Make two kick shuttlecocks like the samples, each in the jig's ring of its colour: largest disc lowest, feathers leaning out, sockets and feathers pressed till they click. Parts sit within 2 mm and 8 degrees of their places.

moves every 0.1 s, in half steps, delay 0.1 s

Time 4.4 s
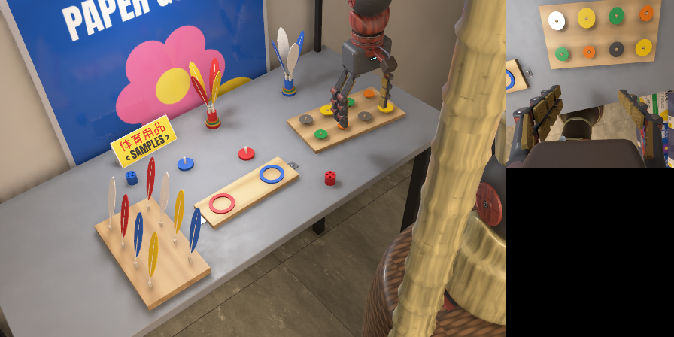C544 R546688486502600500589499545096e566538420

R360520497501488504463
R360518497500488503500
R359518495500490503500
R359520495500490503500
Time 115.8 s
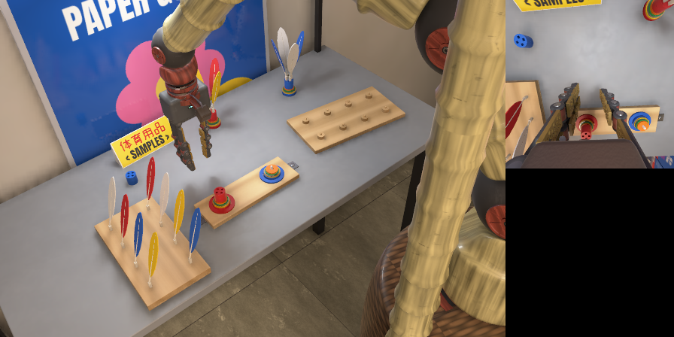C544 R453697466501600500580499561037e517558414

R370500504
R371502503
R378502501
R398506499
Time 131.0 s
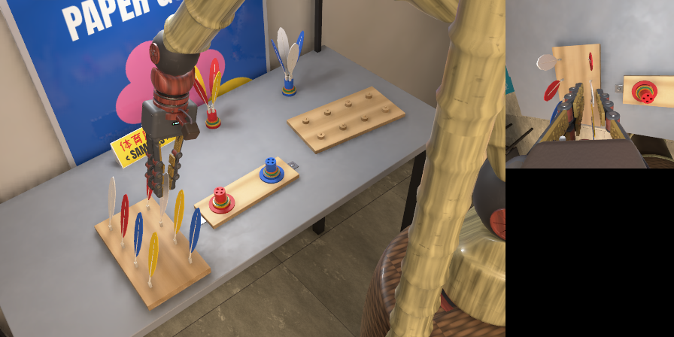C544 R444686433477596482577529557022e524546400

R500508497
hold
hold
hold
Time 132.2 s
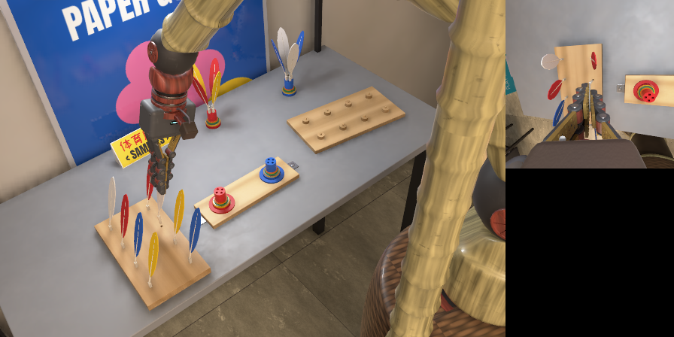C544 R444682432477596483577529557000e524545400

R501482499
R504490499
hold
hold
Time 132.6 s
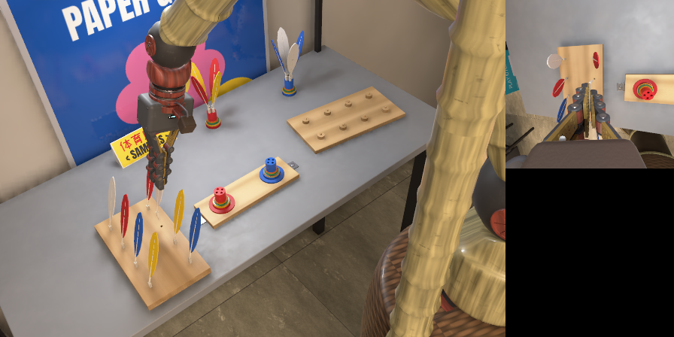C544 R444680432477596483577529557000e525544399

hold
R514492506
R527488516
R550482532
R570478543
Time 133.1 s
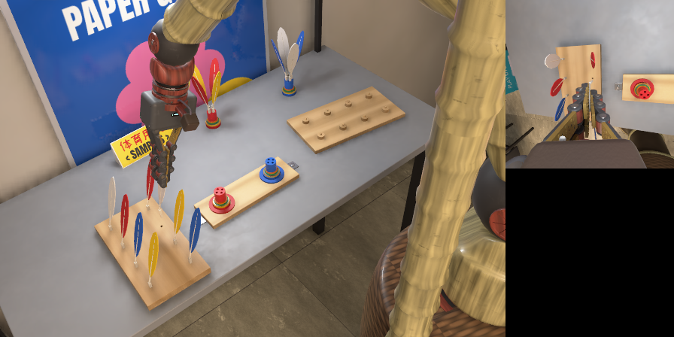C544 R446679434477596483577529557000e527543399

R593472558
R605470565500498500500
R612470567
R612472564
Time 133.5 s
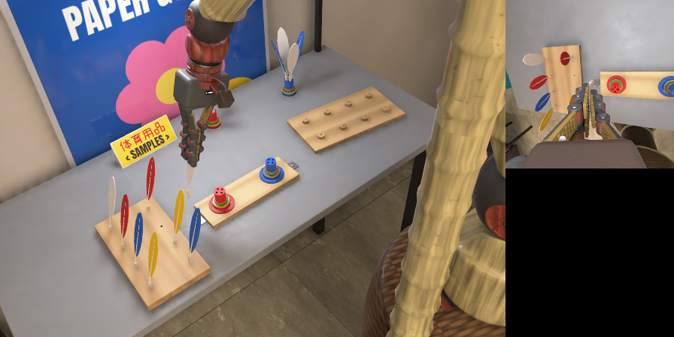C544 R462675444476595482577530557000e537539402

R612476564500498497500
R612476567
R611480565
R605484562501498499500
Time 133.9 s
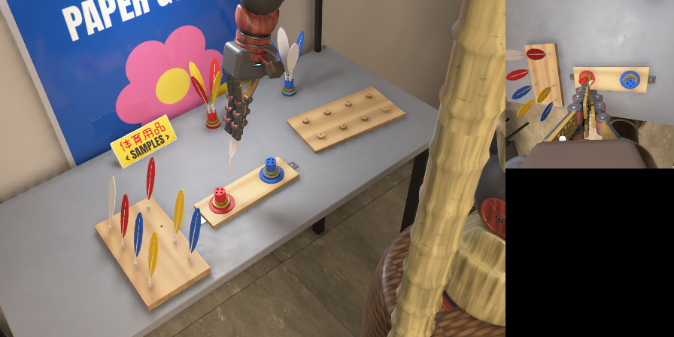C544 R484670458476595482576530558000e548535405

R588492551
R567500541
R541506525
R520510512
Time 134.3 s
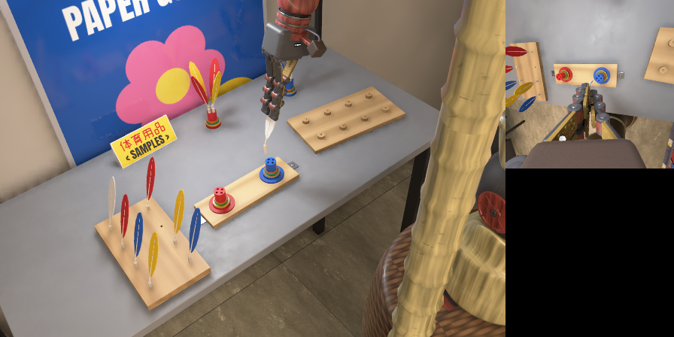C544 R502669468476595482575530558000e556535409

hold
hold
R504496499
hold
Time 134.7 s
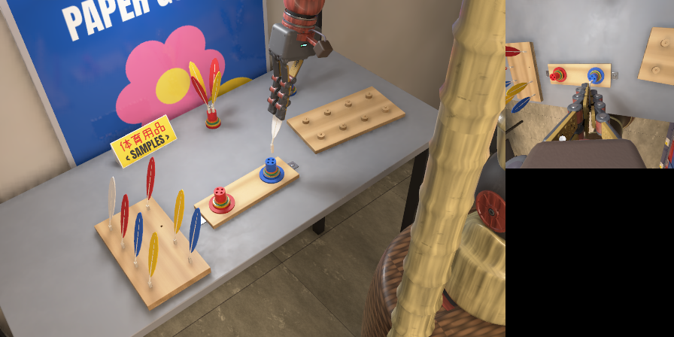C544 R504670470477596482576530558000e556536410

hold
hold
R503508500
R504518499501500499500
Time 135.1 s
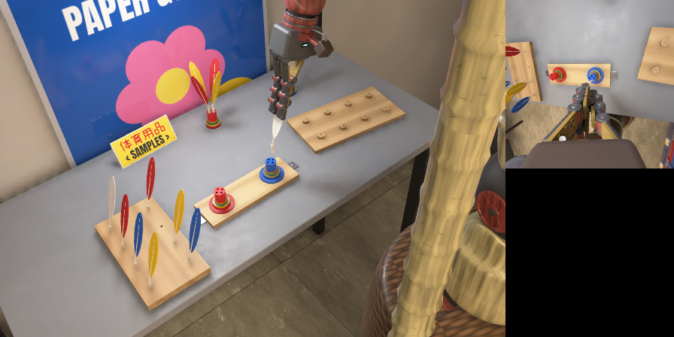C544 R504670470477596482576530558000e556536410

R503522497
R500514497
hold
R503500497
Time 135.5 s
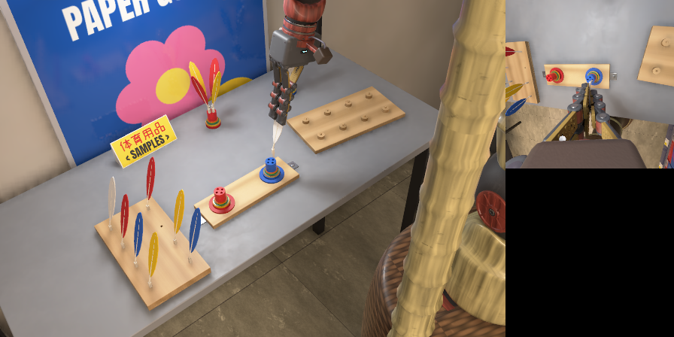C544 R504674470477596482576529559000e555537412

R504498499
hold
R503496500
R501498499
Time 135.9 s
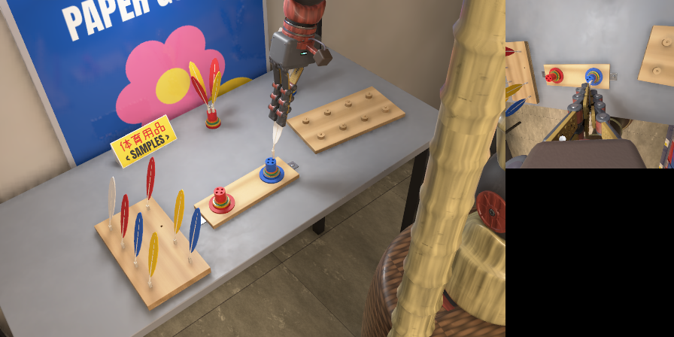C544 R504675470477596482576529559000e555537412

R501502499
R501506499
R503508500
R503508500
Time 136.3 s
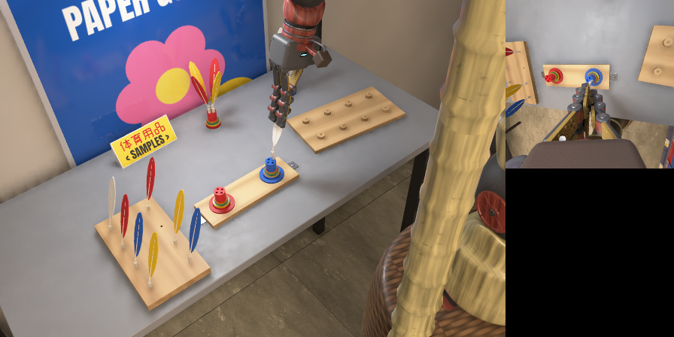C544 R504676470477596482576529559000e555538412

R504508499
R503508497
R503510497
R501510499
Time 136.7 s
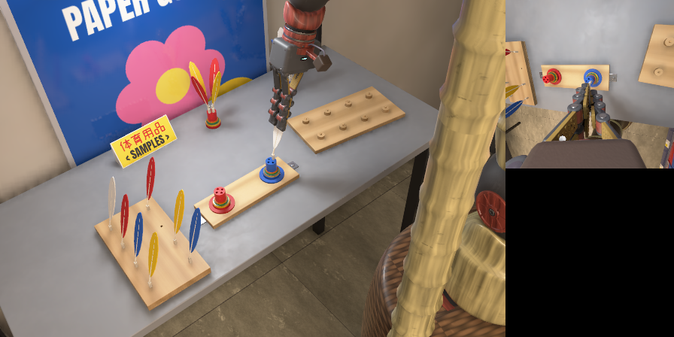C544 R504678470477596482576529558000e554539414

R501510499
R501516499
R503520497
R501498499500500500500
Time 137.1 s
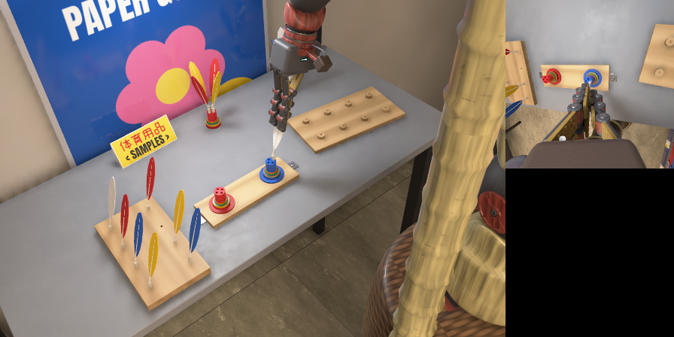C544 R504679470477596482576530558000e554540415

R500496497
hold
R501498496
hold
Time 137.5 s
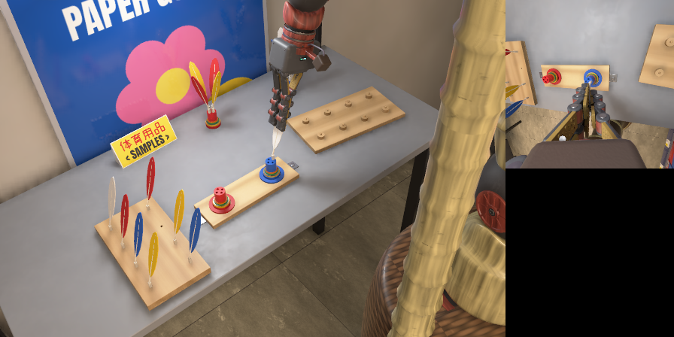C544 R504679470477596481576529558000e554540415

hold
R503490497501502501500
R501480496501504501500
R502468493500512500500
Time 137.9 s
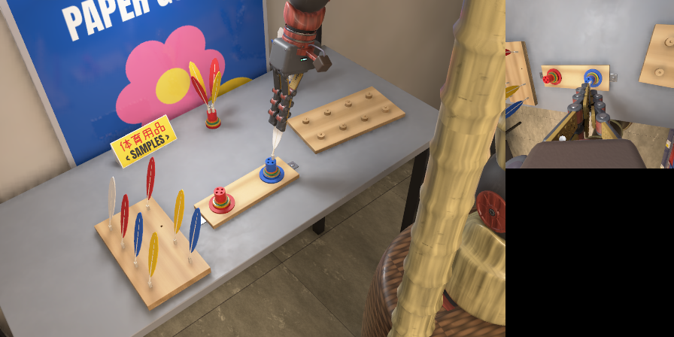C544 R504678470477596482576529558000e554539414

R502464490500524500500
R500466486500542500500
R500474480500556500500
R500484477500564500500
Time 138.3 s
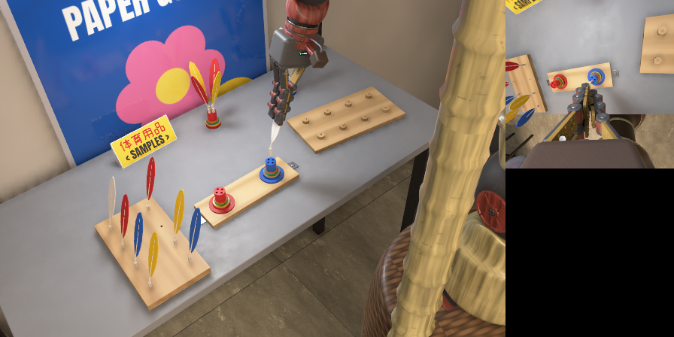C544 R503672468474596488586529541000e557535408

R498492475499568501500
R498496475499570501500
R498494475500572500500
R502494476500572500500
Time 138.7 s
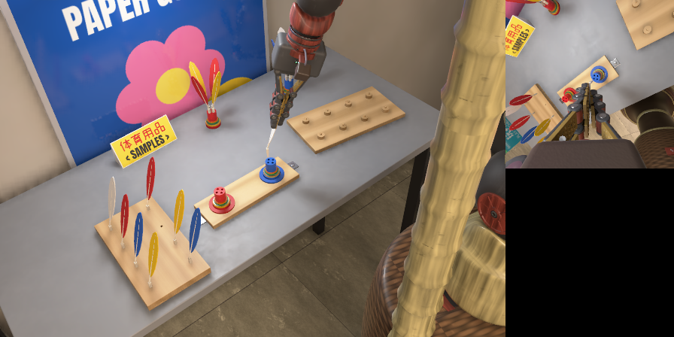C544 R503671463471596501596529497000e559530399

R500494477500572500500
R500496483500570500500
R502498487500568500500
R503496492499562501500
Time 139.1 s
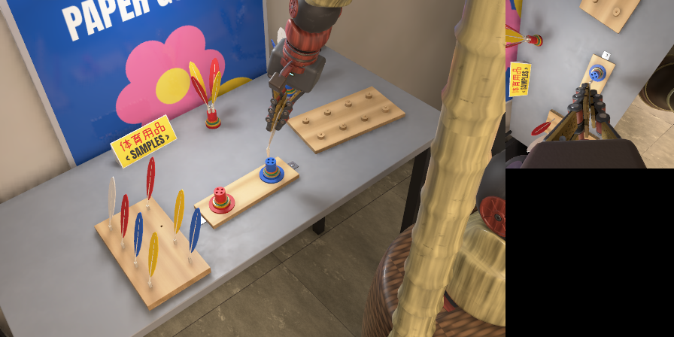C544 R502671460475596515583529452000e560526392

R502496493500556503500
R503496494501542501500
R503496494500530500500
hold
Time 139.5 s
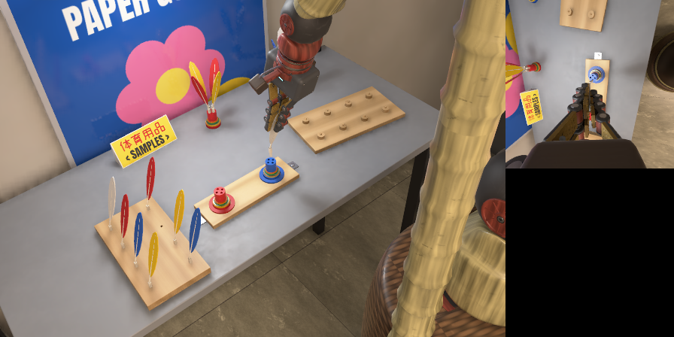C544 R502671458481595523562530427000e558524389

R503496500500506500500
hold
hold
hold
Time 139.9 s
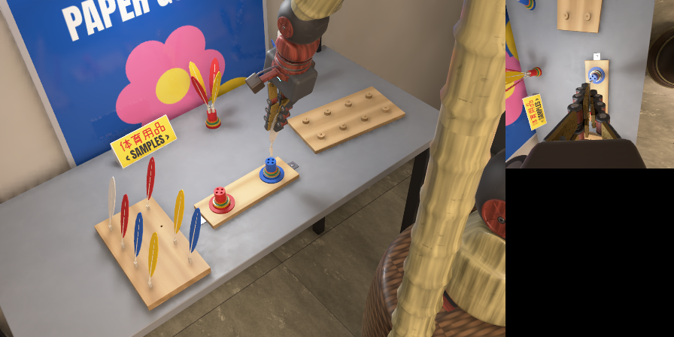C544 R502670458482596523559529425000e557524389

R504506493500498500500
R506518492
R506522494500498500500
R503514500
R503506500
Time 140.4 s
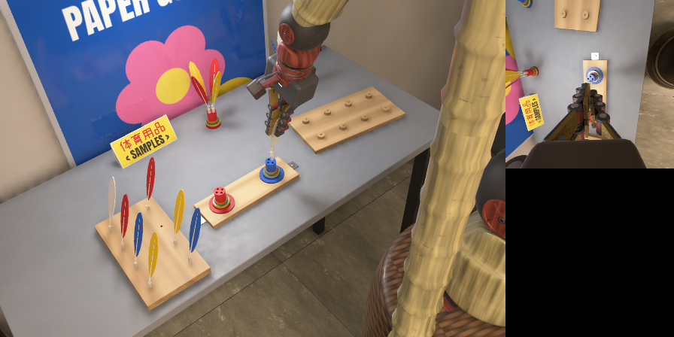C544 R503674457482596523559529425000e556525390

hold
hold
hold
hold
